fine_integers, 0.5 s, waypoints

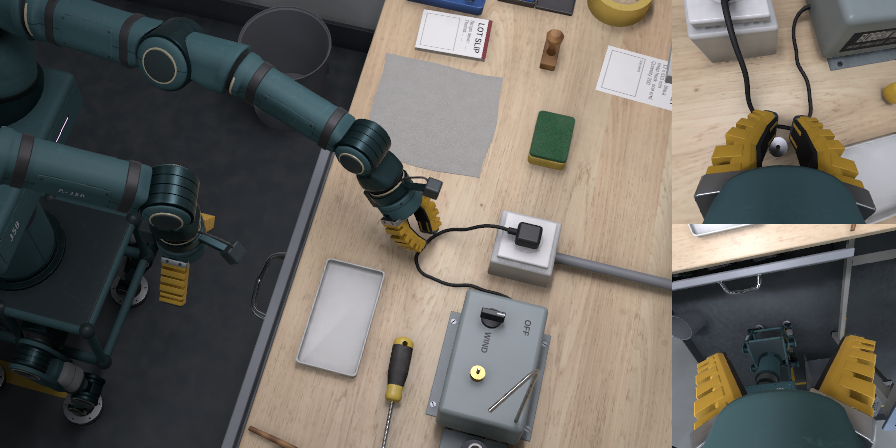R 558 -198 205, 0 0 -100, 0 -100 0, 87. L 863 21 47, 58 -21 -79, -34 -94 0, 16. Camera 965 -810 1638, -13 45 -88, 96 27 -1
55778,-19773,20483,-31416,-1,-3,8701,86253,2091,4689,28231,-4987,9697,1625

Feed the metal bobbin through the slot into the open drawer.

55794,-19764,20472,-31416,-2,-1,8699,85631,2429,1830,28413,-5016,9294,1453
